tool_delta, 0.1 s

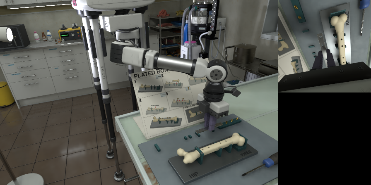R 237 448 572, 0 100 0, 36 0 -93, 14. Base. Camera 552, -3 45 89, 100 7 0

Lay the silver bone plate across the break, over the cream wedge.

R479533501499500500495
